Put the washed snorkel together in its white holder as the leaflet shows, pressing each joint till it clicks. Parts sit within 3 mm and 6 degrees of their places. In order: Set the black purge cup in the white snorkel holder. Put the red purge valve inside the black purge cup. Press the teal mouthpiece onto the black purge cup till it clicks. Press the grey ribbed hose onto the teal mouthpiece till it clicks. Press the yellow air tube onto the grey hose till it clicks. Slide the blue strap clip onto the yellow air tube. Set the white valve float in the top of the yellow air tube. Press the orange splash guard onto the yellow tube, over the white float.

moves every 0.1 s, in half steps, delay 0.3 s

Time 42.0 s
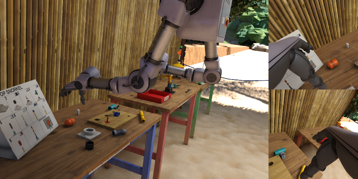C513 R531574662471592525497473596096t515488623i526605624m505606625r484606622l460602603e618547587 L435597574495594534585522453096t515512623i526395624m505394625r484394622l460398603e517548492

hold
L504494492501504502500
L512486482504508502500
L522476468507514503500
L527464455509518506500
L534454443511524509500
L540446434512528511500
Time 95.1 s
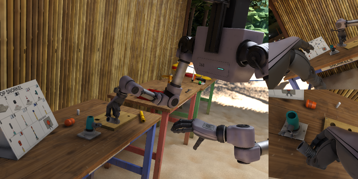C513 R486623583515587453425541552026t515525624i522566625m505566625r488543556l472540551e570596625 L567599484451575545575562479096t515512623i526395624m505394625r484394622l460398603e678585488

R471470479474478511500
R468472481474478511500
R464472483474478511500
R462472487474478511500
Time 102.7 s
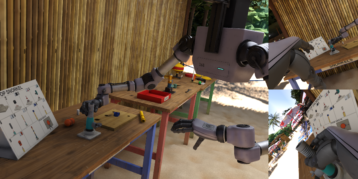C513 R456615578528516405404499471039t518518624i523573626m505572625r488542557l472540552e538577647 L567599484451575545575562479096t515512623i526395624m505394625r484394622l460398603e678585488

R493496522r500499505l500499504
R497498514l500499503
Rl500499502
hold
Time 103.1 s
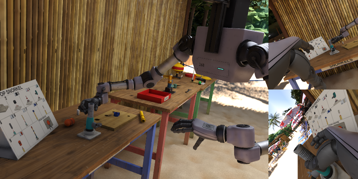C513 R454614584528516405404499471046t515516624i523578625m505577625r489540565l473538558e536575648 L567599484451575545575562479096t515512623i526395624m505394625r484394622l460398603e678585488

hold
R498500508501500494500t500503500i500497500m500497500
R495500518503502486500i500499500m500498499
R494500526505504479500t500510499i500496500m500495499r500500498l500500498
R494498531506504477500t500501500i500498500m500499500r500500501l500500501
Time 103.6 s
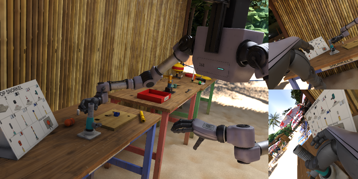C513 R454614584529516406404500471046t515517624i523577625m505577625r489540566l473537559e536574649 L567599484451575545575562479096t515512623i526395624m505394625r484394622l460398603e678585488

R492496534508506473500t500505500i500497500m500497500r500499500l500500499
R493494536507508471500t500496501i500500501m500501501r500500501l500500501
R494492541507508468500i500501500
R492492542508510466500i500501500
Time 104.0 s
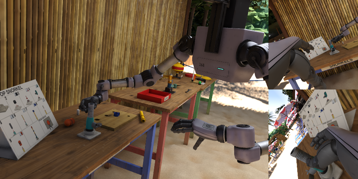C513 R452613590529515405405516474036t515522624i523574625m505573625r489540566l473537559e537572654 L567599484451575545575562479096t515512623i526395624m505394625r484394622l460398603e678585488

R491492540508512466500m500501500
R493492539506514467500
R494492538506514469500
R495492539506514467500
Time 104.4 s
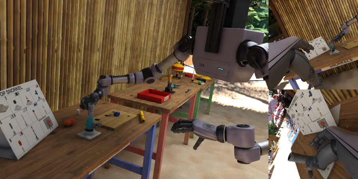C513 R450611600524514404411543484040t515519625i523574625m505574626r489540566l473537560e538568661 L567599484451575545575563479096t515512623i526395624m505394625r484394622l460398603e678585488

R496492537506514467500
R499492534505516468500
R501492533506516469500
R503492532506518469500
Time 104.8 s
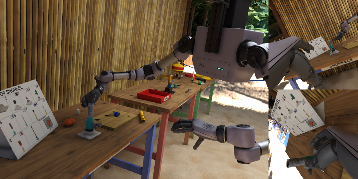C513 R449610608517513402424564495040t515519625i523574625m505574625r489540566l473537560e539563667 L567599484451575545575563479096t515512623i526395624m505394625r484394622l460398603e678585488

R503494529505518468500
R505498528505516468500
R508500529506516469500
R510500529506518469500
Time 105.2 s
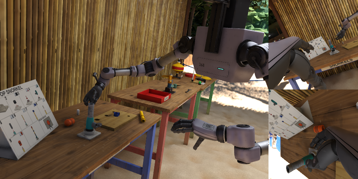C513 R449608615507514401441581507040t515519625i523574625m505574625r489540566l473537560e540558673 L567599484451575545575563479096t515512623i526395624m505394625r484394622l460398603e678585488

R514500527505518468500
R514502524505516468500
R517506522506516469500
R521508524506516469500
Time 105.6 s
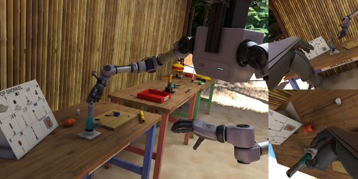C513 R451608621498517402464592517040t515519625i523574625m505574625r489540566l473537560e541552678 L567599484451575545575562479096t515512623i526395624m505394625r484394622l460398603e678585488

R525510526506516467500
R526510524507516468500
R529512521507514468500
R533512523506514467500
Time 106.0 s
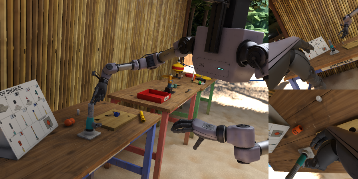C513 R455610627490523403490597524040t515519625i523574625m505574625r489540566l473537560e541547681 L567599484451575545575562479096t515512623i526395624m505394625r484394622l460398603e678585488

R536514524506514467500
R537514523507514468500
R542516522506512467500
R546516524506512467500
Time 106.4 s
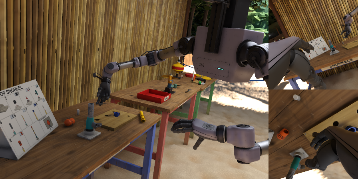C513 R461613631486530406513595528040t515519625i523574625m505574625r489540566l473537560e541542684 L567599484451575545575562479096t515512623i526395624m505394625r484394622l460398603e678585488

R546516524506512467500
R547514523506512467500
R552514523506510467500
R555514523506510467500
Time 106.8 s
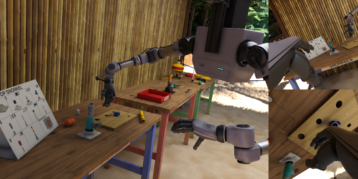C513 R470617637485538409539587530040t515519625i523574625m505574625r489540566l473537560e542537686 L567599484451575545575562479096t515512623i526395624m505394625r484394622l460398603e678585488

R557514527506510467500
R557514527506510467500
R560514527508510466500
R561514526508510466500
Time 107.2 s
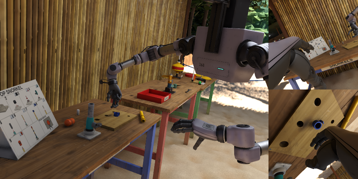C513 R484621643488547412565570529040t515519625i523574625m505574625r489540566l473537560e542533687 L567599484451575545575562479096t515512623i526395624m505394625r484394622l460398603e678585488

R562512528506510467500
R566512530506512467500
R571514534508512466500
R573514535506510467500
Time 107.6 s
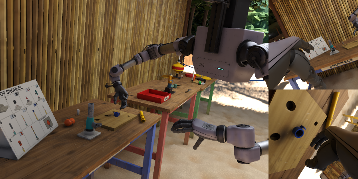C513 R497624649494554416583550526040t515519625i523574625m505574625r489540566l473537560e543531688 L567599484451575545575562479096t515512623i526395624m505394625r484394622l460398603e678585488

R577512535506512467500
R584514537506512467500
R584514542506512467500
R585514539506514469500
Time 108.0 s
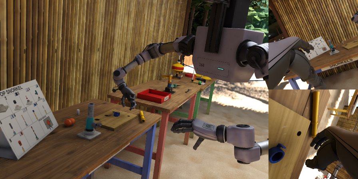C513 R514627656500559419595526519040t515519625i523574625m505574625r489540566l473537560e544530689 L567599484451575545575562479096t515512623i526395624m505394625r484394622l460398603e678585488

R572516528505512475500
R552520515505508482500
R528524498
R508522487501500497500
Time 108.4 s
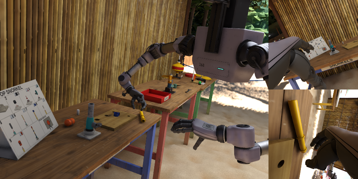C513 R532630665505561421599504509040t515519625i523574625m505574625r489540566l473537560e549531691 L567599484451575545575562479096t515512623i526395624m505394625r484394622l460398603e678585488

R499512488
hold
hold
hold
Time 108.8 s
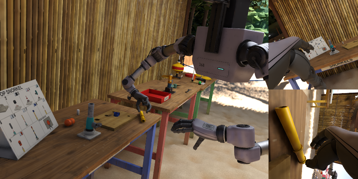C513 R535635663507562422600499508040t515519625i523574625m505574625r489540566l473537560e553537692 L567599483451575545575562479096t515512623i526395624m505394625r484394622l460398603e678585488

R501516487
R503530476
R504534471
R502532474
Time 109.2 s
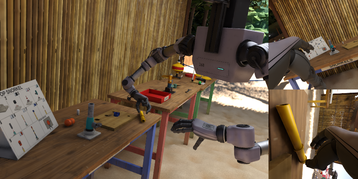C513 R535635663507562422600499508040t515519625i523574625m505574625r489540566l473537560e554539692 L567599484451575545575562479096t515512623i526395624m505394625r484394622l460398603e678585488

R501526480
R501520484
R500514490
R500508493
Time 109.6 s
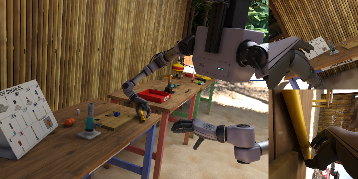C513 R536642657507562422600499508040t515519625i523574625m505574625r489540566l473537560e559549689 L567599484451575545575562479096t515512623i526395624m505394625r484394622l460398603e678585488

R501504497501498502500
hold
R501500502500500500500
R500500500
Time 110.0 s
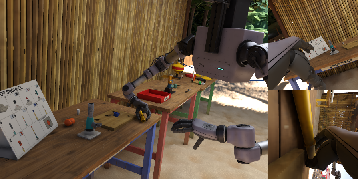C513 R536645655507562422600499508040t515519625i523574625m505574625r489540566l473537560e560552688 L567599484451575545575562479096t515512623i526395624m505394625r484394622l460398603e678585488

Rt500503500i500498500m500498500
Rt500506500i500495500m500495500
Rt500506500m500495500
Rt500505500i500495500m500495500
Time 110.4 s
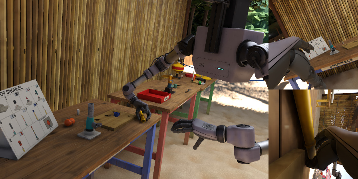C513 R536645655507562422600500509040t515519625i523574625m505574625r489540566l473537560e560552688 L567599484451575545575562479096t515512623i526395624m505394625r484394622l460398603e678585488

Rt500505500i500495500m500495500
Rt500505500i500495500m500495500
Rt500505500i500495500m500495500
Rt500505500i500495500m500495500
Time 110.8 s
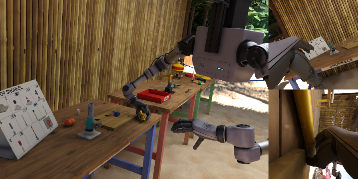C513 R536645655507562422600500509025t515527625i522567625m505567625r489540566l473537560e560552688 L567599484451575545575562479096t515512623i526395624m505394625r484394622l460398603e678585488

Rt500501500i500499500m500499500
Rt501509497i500497499m500496498r500500499l500500499
Rt501518494i499493497m500493496r500500497l500500497
Rt502523492i499490496m500490495
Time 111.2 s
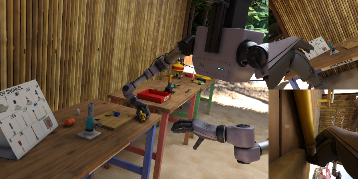C513 R536645655507562422600500509020t515529625i522564626m505564626r489540566l473537560e560552688 L567599484451575545575562479096t515512623i526395624m505394625r484394622l460398603e678585488

Rt502521493r500500497l500500497
Ri499490497m500489496r500500497
Rr500500497l500500498
Rr500500497l500500498
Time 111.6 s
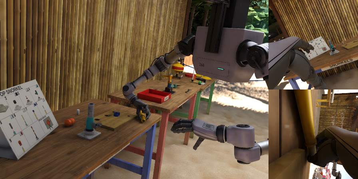C513 R536645655507562422600500509017t515532624i522563625m505563625r489540562l473538556e560552688 L567599484451575545575562479096t515512623i526395624m505394625r484394622l460398603e678585488

hold
R500498500r500501497l500501498
R500486500
R497472499
R484464487501494504500r500501499l500501499
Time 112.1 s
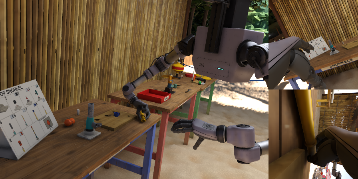C513 R536645655507562422600500509017t515532624i522563625m505563625r489540559l473538554e560552688 L567599484451575545575562479096t515512623i526395624m505394625r484394622l460398603e678585488

R468462471500486507500
R448464453500478514500
R435468440501474519500r500501499l500501499
R428470438501474523500
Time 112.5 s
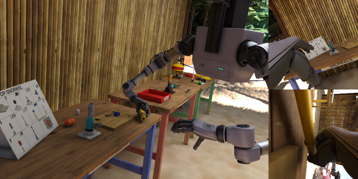C513 R532638652509563423599503514017t515532624i522563625m505563625r488542556l472539552e555543690 L567599484451575545575562479096t515512623i526395624m505394625r484394622l460398603e678585488

R429470442503474525500
R431470448502476528500
R433470451503478529500
R438468455503480529500
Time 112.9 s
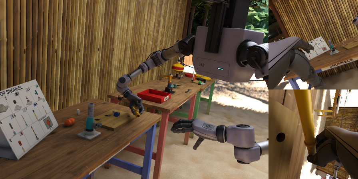C513 R520632641513565425594516531017t515532624i522563625m505563625r488543556l472540551e550545687 L567599484451575545575562479096t515512623i526395624m505394625r484394622l460398603e678585488

R441468456503480532500
R443468459501482533500
R447470461500482532500
R450470462500482532500
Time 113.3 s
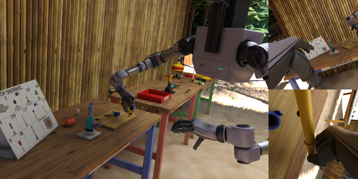C513 R505625631511570429581535547017t515532624i522563625m505563625r488543555l472540551e547548684 L567599484451575545575562479096t515512623i526395624m505394625r484394622l460398603e678585488

R454470461500482532500
R456472464497480531500
R460474467497480531500
R463472467497480531500
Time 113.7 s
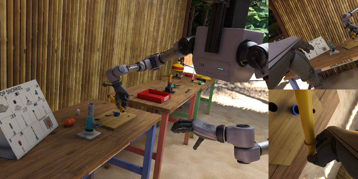C513 R492617621503572431560554559016t515532624i522563625m505563625r488543555l472540551e545552680 L567599484451575545575562479096t515512623i526395624m505394625r484394622l460398603e678585488

R466472465497480531500
R467474467499480530500
R471476469499480530500
R473474468496480529500
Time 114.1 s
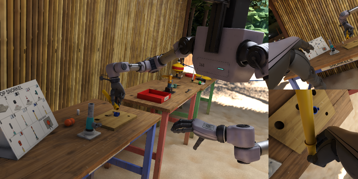C513 R483611614498571429536567565016t515532624i522563625m505563625r488543555l472540551e544556677 L567599484451575545575562479096t515512623i526395624m505394625r484394622l460398603e678585488

R475474466496478529500
R476474468499478530500
R479474469499478530500
R480474470499478530500
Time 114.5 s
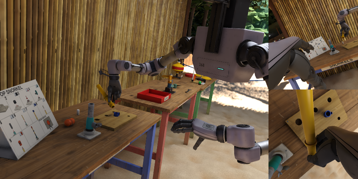C513 R478606608494569428514572568016t515532624i522563625m505563625r488543555l472540551e544561673 L567599484451575545575562479096t515512623i526395624m505394625r484394622l460398603e678585488

R481474472499478527500
R481474472500476529500
R482474471500478529500
R484476472500478529500
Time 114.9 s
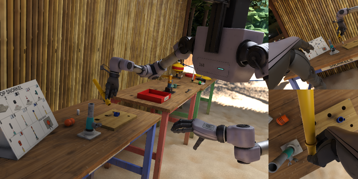C513 R473600601492567426485573567016t515532624i522563625m505563625r488543555l472540551e545566669 L567599484451575545575562479096t515512623i526395624m505394625r484394622l460398603e678585488

R485476474502478528500
R485476474502476528500
R485478471503476529500
R485480474505478528500
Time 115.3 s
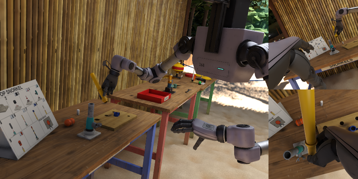C513 R469594594491565425455565562016t515532624i522563625m505563625r488543555l472540551e546572664 L567599484451575545575562479096t515512623i526395624m505394625r484394622l460398603e678585488

R486480476506478527500
R486480476506478527500
R486482476506476527500
R487486477506478527500
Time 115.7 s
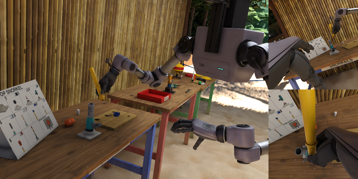C513 R466590589491566425435553555016t515532624i522563625m505563625r488543555l472540551e548577658 L567599483451575545575562479096t515512623i526395624m505394625r484394622l460398603e678585488

R485488479509478528500
R487490477511478526500
R486490476511480526500
R487492477511480526500
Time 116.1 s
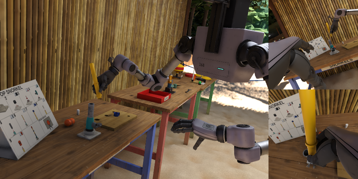C513 R462586583490569428415532543016t515532624i522563625m505563625r488543555l472540551e549581652 L567599484451575545575562479096t515512623i526395624m505394625r484394622l460398603e678585488

R486494480513482525500
R489496483513484523500
R491500484511486519500
R494508487509488516500
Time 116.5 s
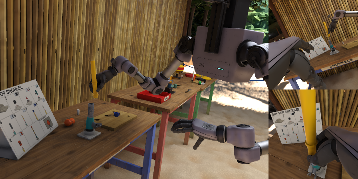C513 R459584579487572432406513532016t515532624i522563625m505563625r488543555l472540551e550585644 L567599484451575545575562479096t515512623i526395624m505394625r484394622l460398603e678585488

R493516490506492513500
R497522495505496507500
R499524498
R500516500
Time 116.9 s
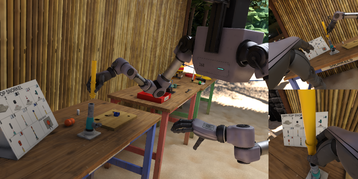C513 R457585576484576437403497522016t515532624i522563625m505563625r488543555l472540551e552588640 L567599484451575545575562479096t515512623i526395624m505394625r484394622l460398603e678585488

hold
hold
hold
R502506499504500502500
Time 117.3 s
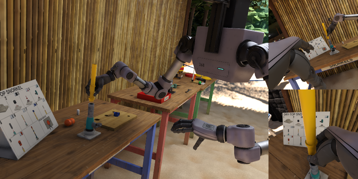C513 R457589576483576438402495521016t515532624i522563625m505563625r488543555l472540551e554589639 L567599484451575545575562479096t515512623i526395624m505394625r484394622l460398603e678585488

R502510496508500502500
R502514496
R500512500
R499514503
